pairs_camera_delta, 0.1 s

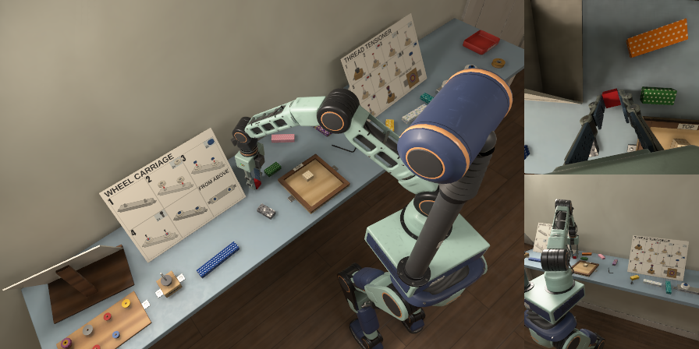R -27 25 1482, 10 60 79, 54 -70 46, 30. Base. Camera 1217, -10 -60 -79

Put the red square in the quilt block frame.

position x=-2 y=-12 z=-16 rotation rx=+0.1 ry=+0.1 rz=+0.2 grip=-6 | base forward=+0 left=+0 turn_left=+0.0
